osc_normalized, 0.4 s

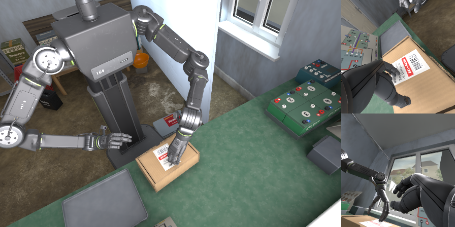R 355 -118 921, 62 75 -24, 41 -5 91, 16, tips 12 25 104, 20 53 105, 5 54 106, -8 34 55, -18 33 50. L 513 19 860, -3 20 -98, -8 98 20, 60, tips 13 -4 104, 18 -74 106, 4 -79 105, -10 -75 102, -23 -77 91. Base. Camera 864 -231 1616, -55 37 -75, 62 78 -8

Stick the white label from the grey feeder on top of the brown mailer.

[-0.057, -0.126, 0.051, 0.000, 0.000, 0.000, 0.60, 0.000, 0.000, 0.000, 0.000, 0.000, 0.000, 0.000, 0.000, 0.000, 0.000, 0.000, 0.000, 0.000, 0.000, 0.000, -0.165, -0.158, -0.011, -0.001, 0.008, 0.148, -0.47, 0.000, 0.000, 0.000, 0.000, 0.000, 0.000, 0.001, 0.008, 0.001, 0.000, 0.000, 0.000, 0.000, 0.000, 0.000, 0.000, 0.001, 0.001]
